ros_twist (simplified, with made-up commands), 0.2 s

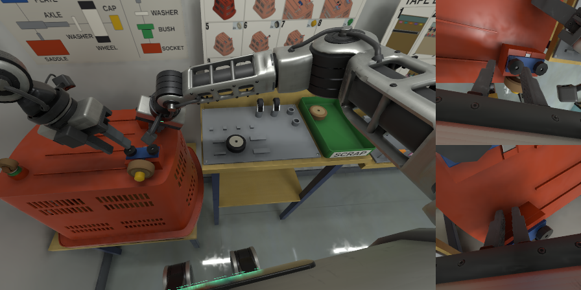R 505 98 840, 38 39 -84, 10 89 45, 13. L 404 170 899, 6 -33 -94, -11 -94 33, 41. Base. Head -11 53. Camera 112 -14 1236, 59 -11 -80, -19 -98 0

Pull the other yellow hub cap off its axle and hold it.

right_twist: {linear: {x: 0.000, y: 0.000, z: 0.000}, angular: {x: 0.00, y: 0.00, z: 0.00}}
right_gripper: {position: 0.013}
left_twist: {linear: {x: -0.201, y: -0.070, z: 0.002}, angular: {x: -0.02, y: 0.05, z: -0.03}}
left_gripper: {position: 0.041}
cmd_vel: {linear: {x: 0.000, y: 0.000}, angular: {z: 0.00}}
head: {pan: 0.00, tilt: 0.00}
